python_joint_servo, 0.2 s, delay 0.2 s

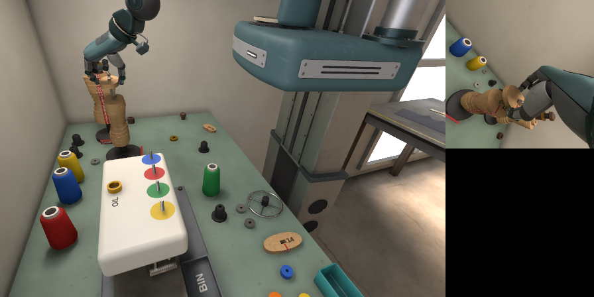R joints 23 34 137 -34 -33, 467 -177 270, 3 -37 -93, 100 5 2, 29, tips 15 15 124, 15 75 125, 7 44 65. Torso joints 867. Base. Camera 306 511 478, -22 -81 -54, -97 22 7
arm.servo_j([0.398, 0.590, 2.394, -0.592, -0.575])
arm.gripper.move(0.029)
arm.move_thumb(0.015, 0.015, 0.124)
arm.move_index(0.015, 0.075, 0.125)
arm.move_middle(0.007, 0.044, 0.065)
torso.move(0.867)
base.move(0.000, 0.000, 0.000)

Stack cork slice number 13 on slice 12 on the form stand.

arm.servo_j([0.399, 0.739, 2.352, -0.700, -0.575])
arm.gripper.move(0.015)
arm.move_thumb(0.014, 0.020, 0.124)
arm.move_index(0.016, 0.070, 0.125)
arm.move_middle(0.007, 0.045, 0.064)
